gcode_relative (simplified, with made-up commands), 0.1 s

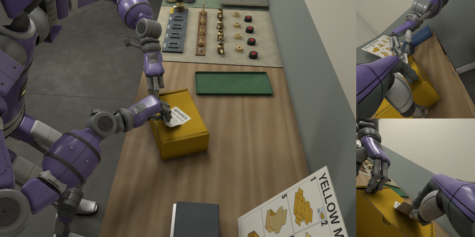R 490 -45 120, 46 41 -79, 59 52 62, 0, tips 15 39 125, 21 51 126, 3 52 126, -13 49 122. L 441 103 81, 8 -25 -97, -25 93 -26, 60, tips 15 -10 124, 23 -85 125, 6 -85 125, -10 -40 66. Base. Camera 589 -738 813, -5 70 -71, 100 8 1

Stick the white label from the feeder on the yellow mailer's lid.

T1 M100 (thumb) 0.5 2.7 -1.1
T1 M100 (index) 0.0 -1.1 -0.5
T2 G91 G1 X0.0 Y0.0 Z0.0 A0.0 B0.0 C0.0 S45.0
T2 M100 (middle) 0.6 0.2 1.1
